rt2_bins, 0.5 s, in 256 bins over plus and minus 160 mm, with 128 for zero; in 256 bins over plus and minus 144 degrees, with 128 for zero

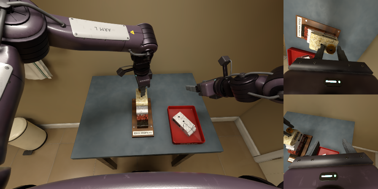R 487 -263 212, 67 23 -71, 31 -95 0, 78. L 522 -17 149, 0 0 -100, 97 22 0, 42. Base. Head -2 53. Camera 130 -6 633, 60 -2 -80, -4 -100 0

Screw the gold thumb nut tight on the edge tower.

0 128 128 128 128 128 128 75 129 128 128 128 128 184 158 128 128 128 128 128
